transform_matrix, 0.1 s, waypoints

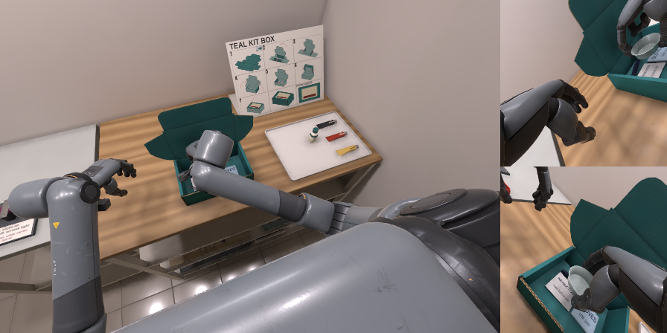R 502 -11 948, 0 0 -100, 97 26 0, 45, tips 16 15 123, 26 77 124, 6 76 125, -13 41 59. L 522 212 962, 14 -5 -99, -89 43 -15, 40, tips 17 -19 123, 26 -75 125, 6 -75 124, -15 -75 121. Base. Camera 116 -25 1498, 51 -20 -84, -36 -93 0
right matrix: -0.257 0.966 0.003 0.502 0.966 0.257 0.003 -0.011 0.002 0.003 -1.000 0.948; gripper: 0.045; thumb: 0.016 0.015 0.123; index: 0.026 0.077 0.124; middle: 0.006 0.076 0.125; ring: -0.013 0.041 0.059
left matrix: -0.435 -0.890 0.137 0.522 -0.900 0.432 -0.053 0.212 -0.012 -0.147 -0.989 0.962; gripper: 0.040; thumb: 0.017 -0.019 0.123; index: 0.026 -0.075 0.125; middle: 0.006 -0.075 0.124; ring: -0.015 -0.075 0.121
base: 0.000 0.000 0.000

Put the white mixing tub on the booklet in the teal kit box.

right matrix: -0.219 0.976 0.004 0.499 0.976 0.219 0.007 -0.002 0.006 0.005 -1.000 0.924; gripper: 0.031; thumb: 0.017 0.020 0.123; index: 0.026 0.076 0.124; middle: 0.006 0.074 0.124; ring: -0.013 0.042 0.060
left matrix: -0.442 -0.886 0.138 0.522 -0.897 0.440 -0.050 0.212 -0.017 -0.146 -0.989 0.962; gripper: 0.039; thumb: 0.016 -0.020 0.123; middle: 0.006 -0.074 0.124
